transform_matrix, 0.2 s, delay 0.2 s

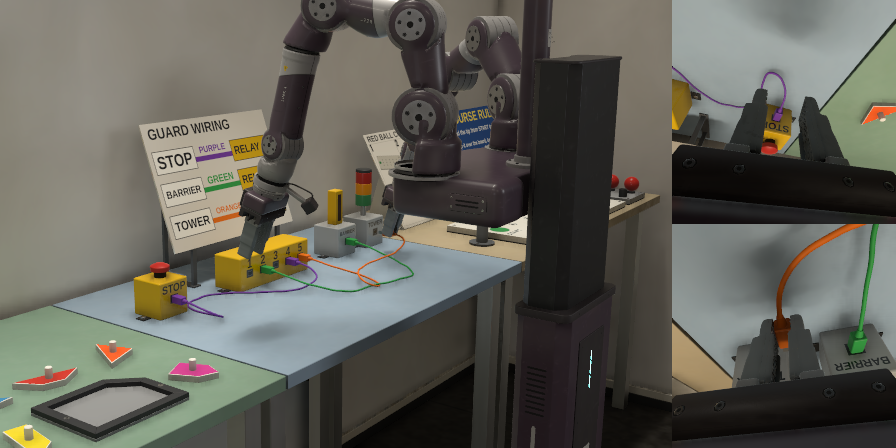R 496 -382 63, 31 1 -95, 1 100 2, 15. L 392 286 169, 32 5 -95, -15 99 1, 34. Base. Camera -800 1648 640, 57 -79 -23, -81 -59 1
right matrix: -0.952 0.007 0.307 0.496 0.012 1.000 0.012 -0.382 -0.307 0.015 -0.952 0.063; gripper: 0.015
left matrix: -0.937 -0.149 0.318 0.392 -0.139 0.989 0.054 0.286 -0.322 0.006 -0.947 0.169; gripper: 0.034
base: 0.000 0.000 0.000

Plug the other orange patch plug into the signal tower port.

right matrix: -0.945 0.010 0.328 0.507 0.008 1.000 -0.008 -0.428 -0.328 -0.005 -0.945 0.049; gripper: 0.000
left matrix: -0.937 -0.149 0.317 0.392 -0.139 0.989 0.054 0.286 -0.321 0.007 -0.947 0.169
